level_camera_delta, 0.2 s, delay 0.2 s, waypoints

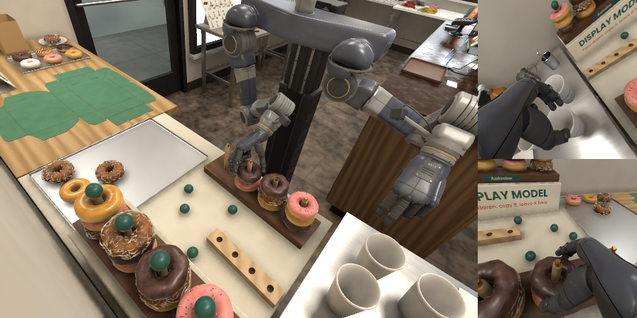R 90 595 582, 9 87 -49, -98 0 -19, 82, tips 15 0 125, 23 99 126, 6 95 125, -10 42 57, -21 42 52. L 372 431 332, 0 100 0, 65 0 76, 39, tips 15 -20 125, 24 -74 125, 6 -74 125, -10 -40 66, -21 -39 59. Base. Camera 689, 6 68 73, 100 -9 0

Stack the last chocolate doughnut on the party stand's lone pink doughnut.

R500513500499500499498t500502500i500501500m500499500r500498501l500500501 L500500500500499499499t500500500i500500500m500500500r500500500l500500499 B500499500
